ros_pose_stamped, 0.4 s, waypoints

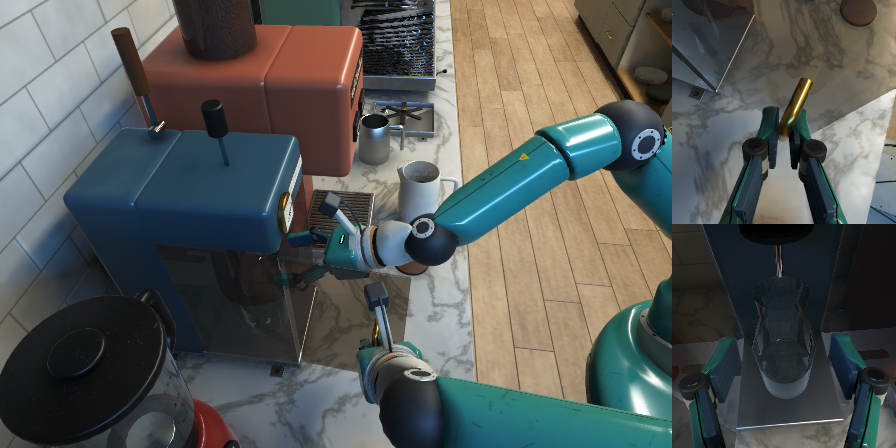R 759 -78 1096, 93 -5 -37, -6 -100 0, 74. L 609 41 1066, 22 -66 -72, -95 -32 0, 8. Camera 589 367 1639, 14 -69 -71, -99 -15 -4
right_pose: {position: {x: 0.7590, y: -0.0783, z: 1.0961}, orientation: {x: 0.829, y: -0.022, z: 0.559, w: 0.016}}
right_gripper: {position: 0.0740}
left_pose: {position: {x: 0.6087, y: 0.0410, z: 1.0659}, orientation: {x: 0.754, y: -0.538, z: 0.305, w: 0.220}}
left_gripper: {position: 0.0082}

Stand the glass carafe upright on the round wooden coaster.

right_pose: {position: {x: 0.8269, y: -0.0816, z: 1.0959}, orientation: {x: 0.829, y: -0.022, z: 0.559, w: 0.016}}
left_pose: {position: {x: 0.6081, y: 0.0416, z: 1.0664}, orientation: {x: 0.756, y: -0.537, z: 0.304, w: 0.219}}
left_gripper: {position: 0.0001}
